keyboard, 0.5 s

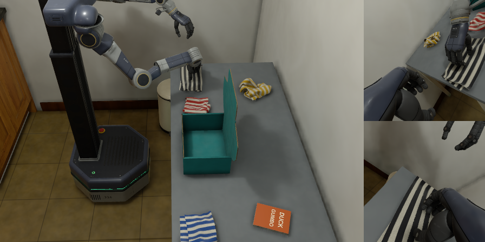R 44 1226 1659, 0 100 3, 3 -3 100, 42, tips 15 18 125, 21 75 126, 4 76 125, -13 76 122, -28 78 109. L 5 1104 1865, 12 99 -7, -87 14 47, 43, tips 15 -18 124, 21 -75 125, 4 -76 126, -13 -76 122, -28 -78 109. Base. Camera 2044, 0 69 72, 100 0 0

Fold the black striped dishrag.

R> f4 x2 thumb 0 3 -1 index 0 -3 0 middle 0 -1 0 ring 0 -6 0 little 0 -6 0 L> x1
